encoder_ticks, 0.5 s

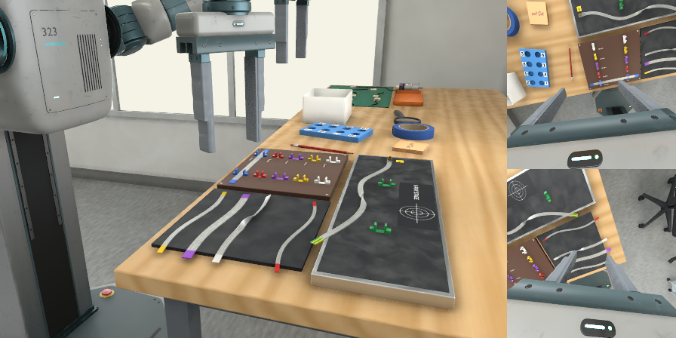R joints 109 39 -99 99 -76 91 -94, 610 -210 970, 0 -1 -100, -45 -89 0, 71. L joints 117 43 -96 105 112 -97 63, 556 227 1049, 0 0 -100, 0 -100 0, 128. Torso joints 591. Camera 870 -739 1125, -37 87 -33, 92 39 -2
3287,2490,927,3180,1188,3085,984,71,3377,2537,960,3243,3325,942,2760,128,591

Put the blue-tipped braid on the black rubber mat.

3289,2382,911,3265,1203,3012,1437,48,3377,2537,961,3243,3325,942,2760,128,591
